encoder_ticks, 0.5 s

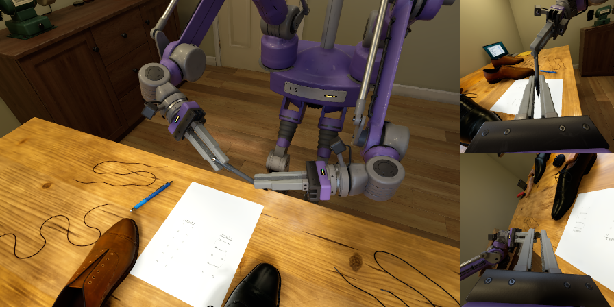R joints 11 40 115 69 75 149, 644 -95 187, 38 84 -40, 29 -52 -81, 13. L joints 3 51 130 86 74 76, 624 -13 139, 31 -94 -11, -95 -30 -13, 9. Torso joints 280. Camera 975 98 575, -64 -33 -69, -41 91 -5
2175,2507,3361,2836,2901,3747,13,2086,2633,3530,3030,2894,2909,9,280

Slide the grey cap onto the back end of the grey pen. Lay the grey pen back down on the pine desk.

2163,2508,3378,2834,2891,3751,0,2086,2633,3530,3030,2894,2909,4,280
